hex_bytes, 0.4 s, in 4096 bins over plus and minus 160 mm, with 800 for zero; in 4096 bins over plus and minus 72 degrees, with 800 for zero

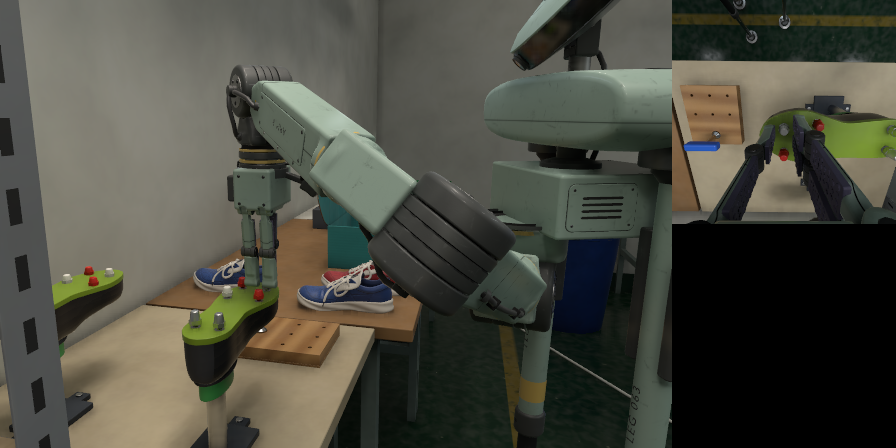R -100 216 708, 0 100 0, -24 0 -97, 21. Camera 420, 0 21 98, 100 0 0

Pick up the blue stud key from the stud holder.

7546BE73E7E87356ADD2A
